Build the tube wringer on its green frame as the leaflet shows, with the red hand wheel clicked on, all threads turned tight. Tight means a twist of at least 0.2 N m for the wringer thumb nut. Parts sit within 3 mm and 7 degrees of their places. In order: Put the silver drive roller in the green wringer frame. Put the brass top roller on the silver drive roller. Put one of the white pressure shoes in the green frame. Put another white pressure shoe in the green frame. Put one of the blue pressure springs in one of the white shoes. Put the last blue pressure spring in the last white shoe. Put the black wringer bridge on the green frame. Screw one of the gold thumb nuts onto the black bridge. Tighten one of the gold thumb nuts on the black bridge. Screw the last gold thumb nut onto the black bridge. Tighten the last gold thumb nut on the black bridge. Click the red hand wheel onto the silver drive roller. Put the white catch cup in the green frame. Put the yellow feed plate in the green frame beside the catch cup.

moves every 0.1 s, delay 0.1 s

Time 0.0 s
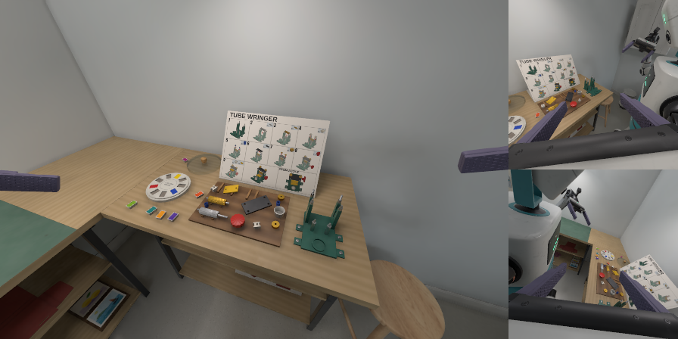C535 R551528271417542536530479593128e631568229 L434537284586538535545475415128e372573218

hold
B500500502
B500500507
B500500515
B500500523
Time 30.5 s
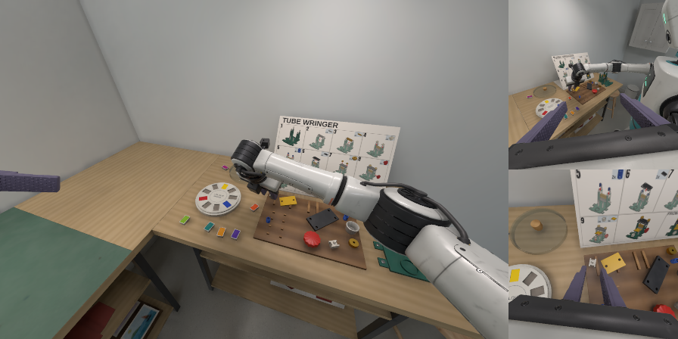C535 R516609363528586542584500445033e560555293 L434537284586538535545475415128e372574218

hold
R500496500
R501488501500501500500
R504487507
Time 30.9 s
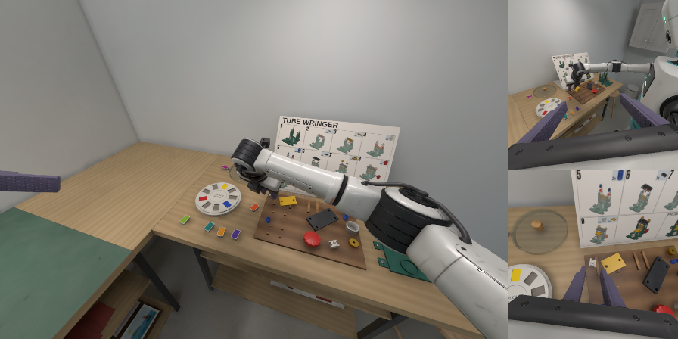C535 R516606363528586542584500445033e560554293 L434537284586538535545475415128e372574218

R507495516500501500500
R508505518499502500500
R505511512
R502511505
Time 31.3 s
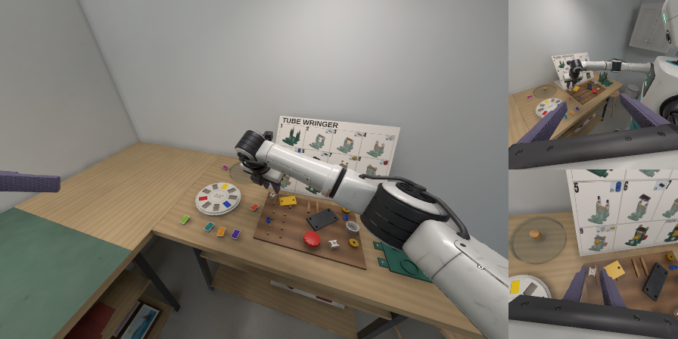C535 R519607369529587540582499443033e557552293 L434537284586538535545475415128e372574218

R501506501
hold
hold
hold
R501506502501501501500
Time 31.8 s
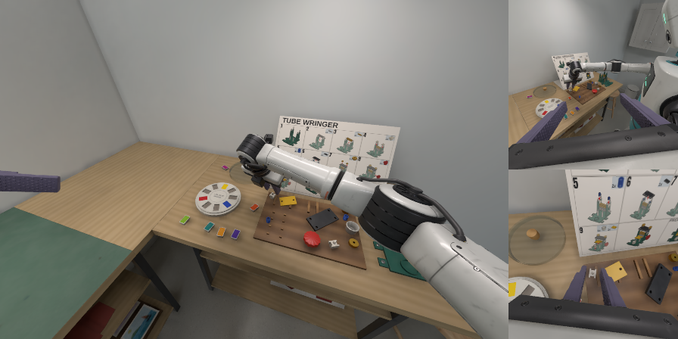C535 R519609369529587541583500444033e557553293 L434537284586538535545475415128e372574218

R502512503
R503513503
R502510503
R501506501
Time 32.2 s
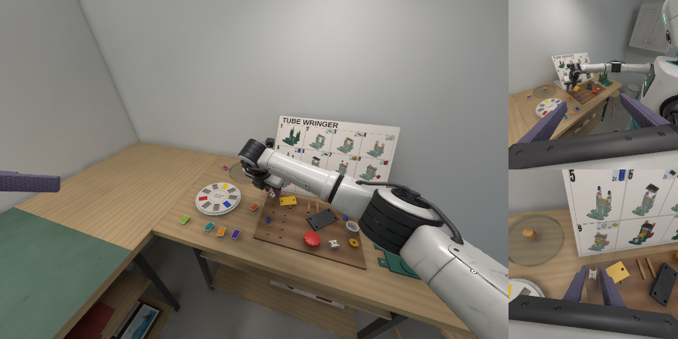C535 R520613370528587541582501443033e557555292 L434537284586538535545475415128e372574218

hold
hold
R500500501500500500467
hold
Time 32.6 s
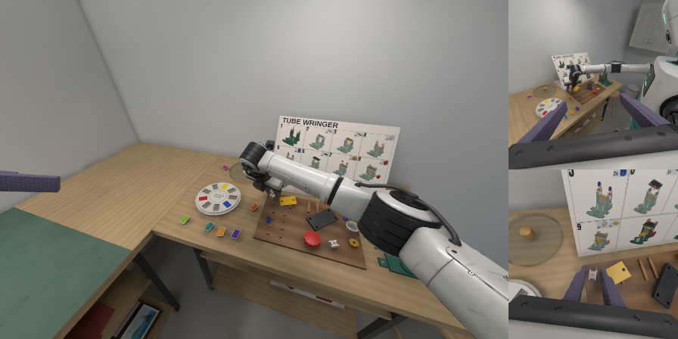C535 R520614371528587541582501443033e557556292 L434537284586538535545475415128e372574218

hold
hold
hold
hold
hold
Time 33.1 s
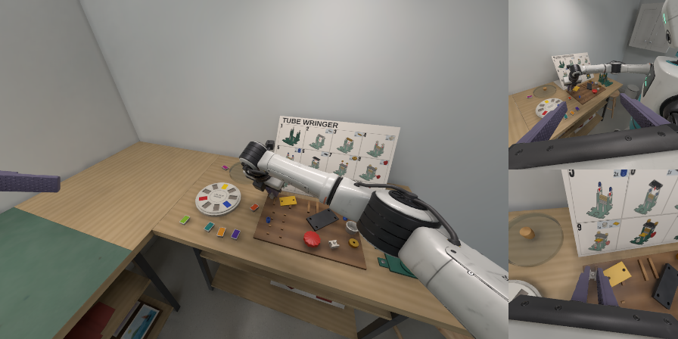C535 R520614371528587541582501443017e557555292 L434537284586538535545475415128e372574218

hold
R502492499
R505483497499500500500
R514478491495499503500
R525478486491497506500
